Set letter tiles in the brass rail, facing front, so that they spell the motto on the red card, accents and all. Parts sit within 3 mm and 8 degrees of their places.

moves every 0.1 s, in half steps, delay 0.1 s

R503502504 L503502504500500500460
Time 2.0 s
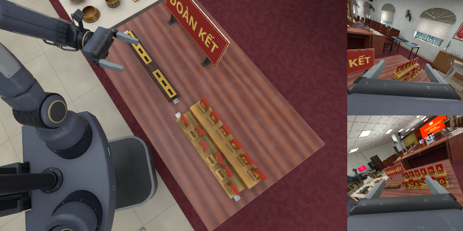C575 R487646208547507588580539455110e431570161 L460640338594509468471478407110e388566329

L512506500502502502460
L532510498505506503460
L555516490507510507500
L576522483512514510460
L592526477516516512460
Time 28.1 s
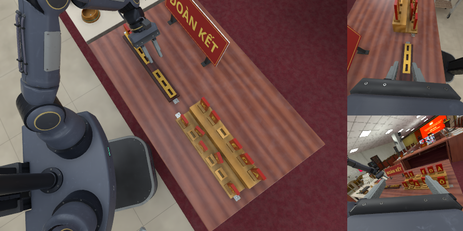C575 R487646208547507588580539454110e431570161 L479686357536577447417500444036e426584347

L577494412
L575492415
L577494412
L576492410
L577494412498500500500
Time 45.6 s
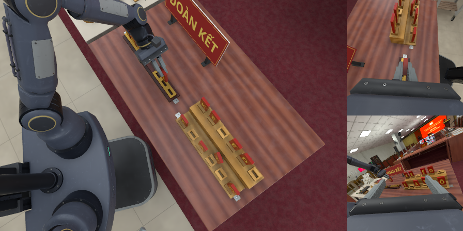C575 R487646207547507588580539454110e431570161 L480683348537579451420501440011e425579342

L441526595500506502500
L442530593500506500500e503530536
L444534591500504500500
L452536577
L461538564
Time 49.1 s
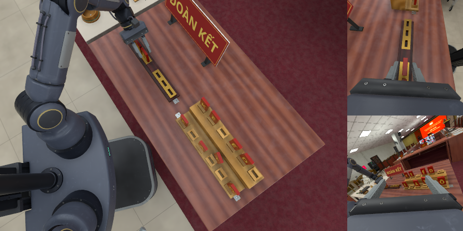C575 R487646208547507588580539454110e431570161 L461702377535579449417500444036e429598359

L539462458
L551456444
L565456430
L574462425
L582470424
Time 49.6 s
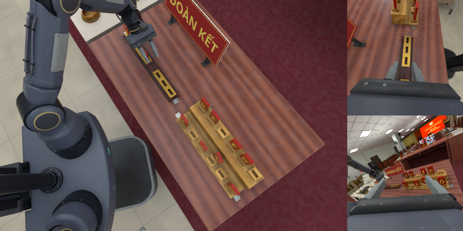C575 R487646207547507588580539454110e431570161 L474691362535579449417500444036e430587349

L584476424
L584480424
L586480423
L584480426
L586480423500502500500
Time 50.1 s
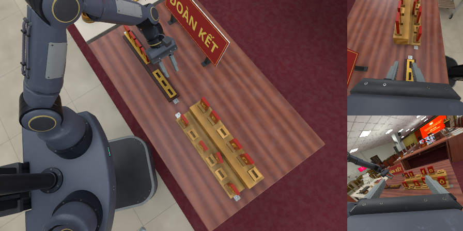C575 R488646207547507588580539454110e431570161 L495685342534579449417500444036e435583339

L586482421
L584486424
L586486423e533498451
L582490426e535502451
L572496435e532506457
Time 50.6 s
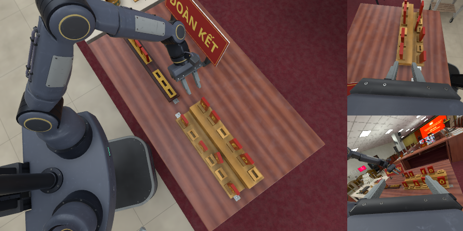C575 R488646207547507588580539454110e431570161 L517681321534579449417500445036e445584328

L557504448
L540514466
L524518481
L511514492
hold
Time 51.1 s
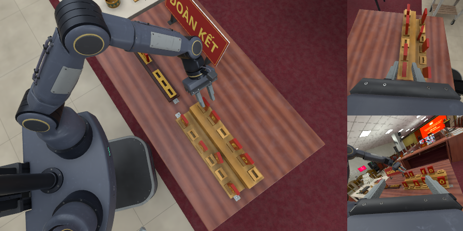C575 R487646208547507588580539454110e431570161 L526683312534579449417500445036e451587324

hold
L503502504498500500500
hold
hold
L500518502
L498534502
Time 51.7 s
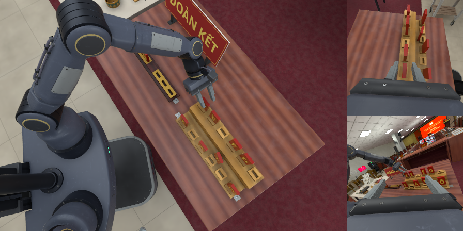C575 R487646207547507588580539454110e431570161 L526683312534579449417500445036e451588324

L499544504
L501542504
L503534504
L503526504
L501514504
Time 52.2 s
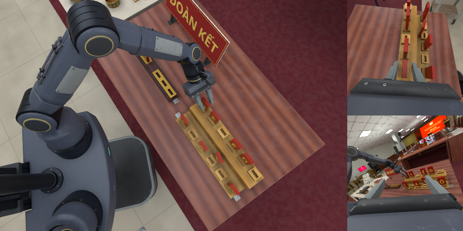C575 R487646207547507588580539454110e431570161 L526692312534579449417500445036e454592326

hold
hold
L502502502500498500464
hold
L502504502500500500500
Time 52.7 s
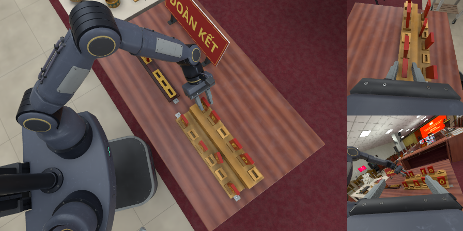C575 R487646207547507588580539454110e431570161 L526693312534579449417500444036e454592326

hold
hold
hold
hold
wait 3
L502486502
